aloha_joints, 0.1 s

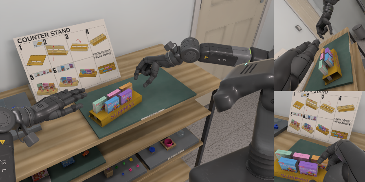R joints 120 28 -93 87 -84 42 -122, 601 50 156, -10 59 -80, 96 28 8, 24, tips 15 20 124, 15 75 126, 7 43 72, -10 40 64, -22 40 57. L joints 61 74 -20 90 -51 76 133, 496 357 149, 23 -43 -87, -41 77 -49, 30, tips 55 -104 75, 27 -143 97, 4 -153 102, -17 -142 101, -40 -121 88. Torso joints 154. Base. Camera -110 377 697, 73 -32 -60, -40 -92 0
[1.072, 1.293, -0.345, 1.577, -0.891, 1.322, 2.316, 0.31, 0.055, -0.104, 0.075, 0.027, -0.143, 0.097, 0.004, -0.153, 0.102, -0.017, -0.142, 0.101, -0.040, -0.121, 0.088, 2.089, 0.483, -1.631, 1.523, -1.460, 0.733, -2.121, 0.25, 0.015, 0.020, 0.124, 0.015, 0.075, 0.126, 0.007, 0.043, 0.072, -0.010, 0.040, 0.064, -0.022, 0.040, 0.057, 0.154, 0.000, 0.000, 0.000]

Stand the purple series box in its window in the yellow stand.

[1.071, 1.293, -0.345, 1.575, -0.891, 1.323, 2.314, 0.31, 0.055, -0.104, 0.075, 0.027, -0.143, 0.097, 0.004, -0.153, 0.102, -0.017, -0.145, 0.097, -0.040, -0.123, 0.085, 2.114, 0.648, -1.651, 1.689, -1.493, 0.669, -1.940, 0.43, 0.015, 0.008, 0.124, 0.015, 0.086, 0.125, 0.007, 0.043, 0.075, -0.010, 0.041, 0.065, -0.022, 0.040, 0.058, 0.154, 0.000, 0.000, 0.000]
